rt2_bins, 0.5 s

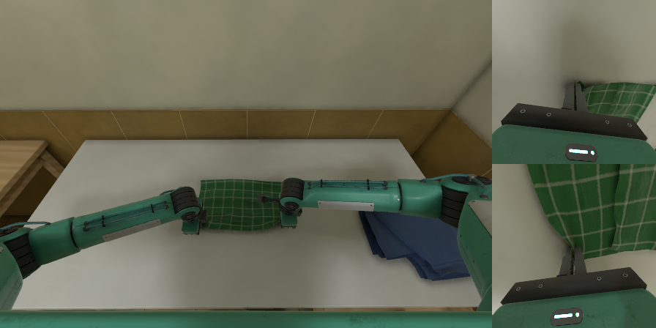R 495 -135 813, 8 0 -100, 100 0 8, 4. L 481 172 815, 16 0 -99, 99 -2 16, 1. Base. Head 0 49. Camera 133 0 1545, 66 0 -75, 0 -100 0

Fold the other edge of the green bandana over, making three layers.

0 128 128 132 128 128 128 253 128 128 135 127 130 128 246 128 128 128 128 128
